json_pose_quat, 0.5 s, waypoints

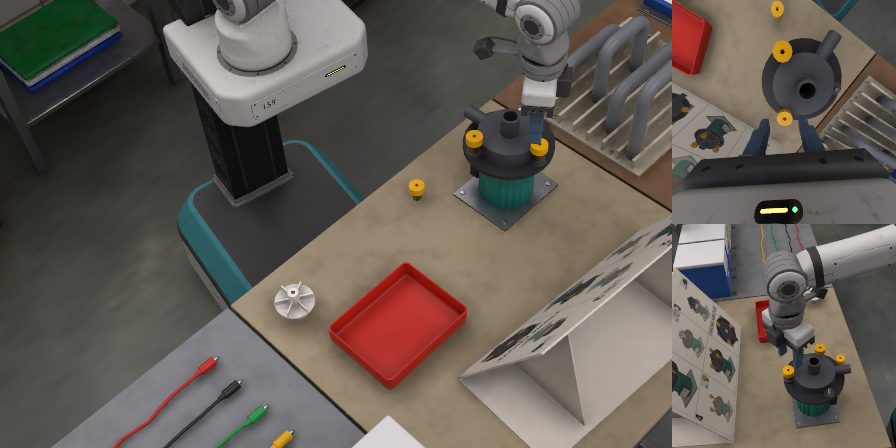R 701 180 210, 0 -1 -100, -73 69 0, 41. Camera 1514 -575 1368, -56 27 -78, 53 84 -9
{"arm": {"position": [0.701, 0.180, 0.210], "rotation": [0.002, 0.396, -0.918, 0.003], "gripper": 0.041}}

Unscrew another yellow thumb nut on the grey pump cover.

{"arm": {"position": [0.707, 0.187, 0.168], "rotation": [0.003, 0.266, -0.964, 0.003]}}
